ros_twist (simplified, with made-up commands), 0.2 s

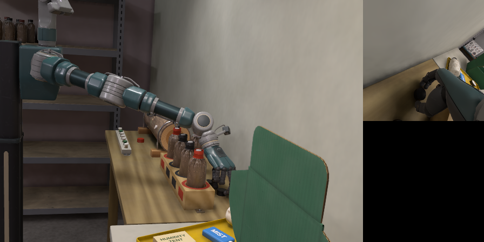R 657 -612 22, 0 0 -100, 44 -90 0, 38, tips 15 19 124, 24 72 126, 7 73 125, -9 40 66, -21 39 59. Base. Camera 201 -1799 489, 24 95 -20, 97 -23 7

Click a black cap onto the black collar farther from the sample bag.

twist: {linear: {x: 0.006, y: -0.001, z: -0.029}, angular: {x: 0.00, y: 0.00, z: 0.00}}
gripper: {position: 0.030}
thumb: {thumb_x: 0.000, thumb_y: 0.011, thumb_z: 0.000}
index: {index_x: 0.000, index_y: -0.021, index_z: 0.000}
middle: {middle_x: 0.000, middle_y: -0.016, middle_z: 0.000}
ring: {ring_x: 0.000, ring_y: 0.000, ring_z: 0.000}
little: {little_x: 0.000, little_y: 0.000, little_z: 0.000}
cmd_vel: {linear: {x: 0.000, y: 0.000}, angular: {z: 0.00}}
